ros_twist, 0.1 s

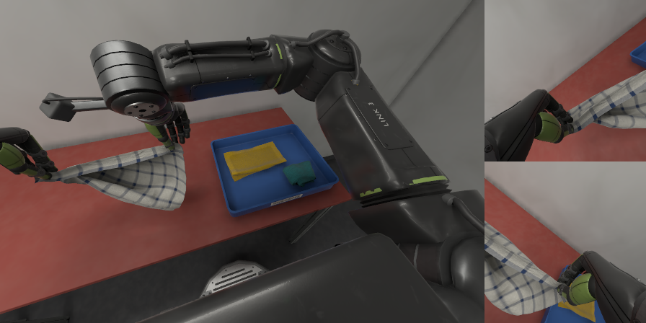R 424 63 318, 0 0 -100, 100 1 0, 0, tips 15 37 124, 21 50 125, 5 50 125, -13 47 121, -28 49 109. L 419 322 317, -1 1 -100, -100 -2 1, 0, tips 15 -35 125, 21 -49 125, 4 -51 125, -13 -47 121, -28 -49 109. Base. Camera 95 -20 609, 59 -19 -78, -30 -96 0

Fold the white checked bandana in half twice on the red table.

right_twist: {linear: {x: 0.000, y: 0.000, z: 0.000}, angular: {x: 0.00, y: 0.00, z: 0.00}}
right_gripper: {position: 0.000}
right_thumb: {thumb_x: 0.000, thumb_y: 0.000, thumb_z: 0.000}
right_index: {index_x: 0.000, index_y: 0.000, index_z: 0.000}
right_middle: {middle_x: 0.000, middle_y: 0.000, middle_z: 0.000}
right_ring: {ring_x: 0.000, ring_y: 0.000, ring_z: 0.000}
right_little: {little_x: 0.000, little_y: 0.000, little_z: 0.000}
left_twist: {linear: {x: 0.000, y: 0.000, z: 0.000}, angular: {x: 0.00, y: 0.00, z: 0.00}}
left_gripper: {position: 0.000}
left_thumb: {thumb_x: 0.000, thumb_y: 0.000, thumb_z: 0.000}
left_index: {index_x: 0.000, index_y: 0.000, index_z: 0.000}
left_middle: {middle_x: 0.000, middle_y: 0.000, middle_z: 0.000}
left_ring: {ring_x: 0.000, ring_y: 0.000, ring_z: 0.000}
left_little: {little_x: 0.000, little_y: 0.000, little_z: 0.000}
cmd_vel: {linear: {x: 0.000, y: 0.000}, angular: {z: 0.00}}
